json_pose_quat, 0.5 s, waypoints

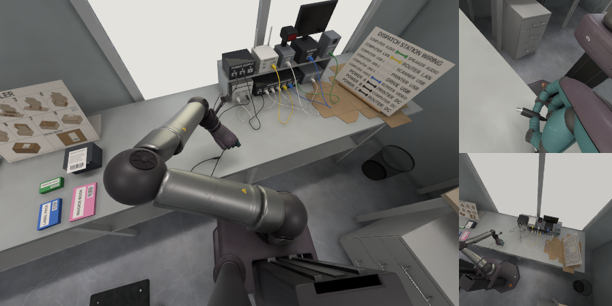R 411 93 118, 25 -16 -95, -76 -64 -9, 0, tips 18 36 106, 20 56 108, 6 45 63, -10 42 56, -22 41 51. Base. Head -6 61. Camera 7 149 750, 48 -6 -87, -11 -99 0
{"arm": {"position": [0.411, 0.093, 0.118], "rotation": [0.020, 0.894, -0.422, 0.152], "gripper": 0.000, "thumb": [0.018, 0.036, 0.106], "index": [0.020, 0.056, 0.108], "middle": [0.006, 0.045, 0.063], "ring": [-0.010, 0.042, 0.056], "little": [-0.022, 0.041, 0.051]}, "base": [0.000, 0.000, 0.000], "head": [-0.111, 1.061]}

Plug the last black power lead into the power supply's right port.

{"arm": {"position": [0.514, -0.023, 0.169], "rotation": [-0.096, 0.976, -0.119, 0.156], "thumb": [0.020, 0.050, 0.098], "index": [0.022, 0.044, 0.101], "ring": [-0.010, 0.043, 0.056], "little": [-0.021, 0.041, 0.051]}}
